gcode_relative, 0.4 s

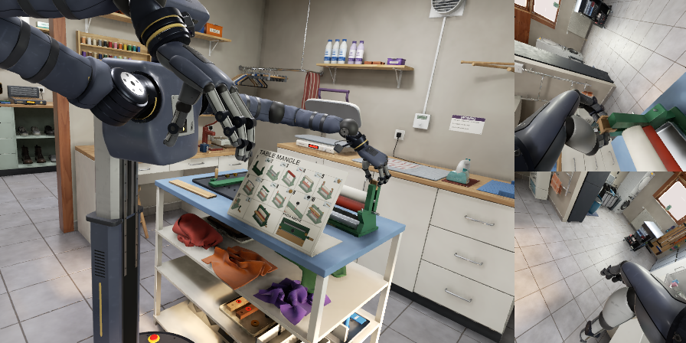R 392 -444 416, 0 0 -100, 100 0 0, 96, tips 15 -12 123, 21 106 124, 4 106 125, -13 107 122, -28 104 102. L 717 385 212, 24 35 -91, -86 51 -2, 24, tips 14 -28 124, 25 -66 125, 7 -67 125, -10 -43 56, -22 -41 51. Base. Camera 579 -872 499, -24 94 -24, 96 27 10

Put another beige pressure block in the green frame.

T2 G91 G1 X0.7 Y-0.7 Z-1.5 A0.0 B0.0 C0.0 S9.2
T2 M100 (thumb) 1.6 -0.1 0.8
